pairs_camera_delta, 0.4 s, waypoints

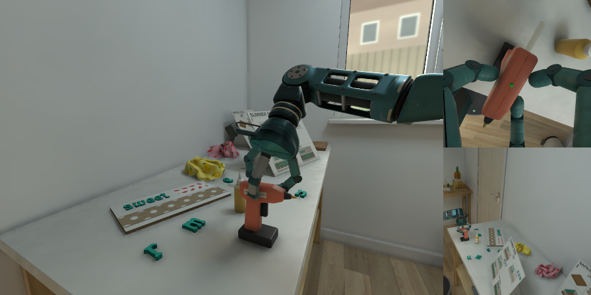R 85 94 456, -20 93 31, 51 -17 84, 39, tips 0 -34 142, 21 12 136, -21 12 136. Base. Camera 287, -3 -98 -19

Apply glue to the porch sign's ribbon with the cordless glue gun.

position x=-2 y=-53 z=-10 grip=+37 thumb thumb_x=+0 thumb_y=-15 thumb_z=+11 index index_x=+19 index_y=+11 index_z=+17 middle middle_x=-19 middle_y=+11 middle_z=+17 | base forward=+0 left=+0 turn_left=+0.0
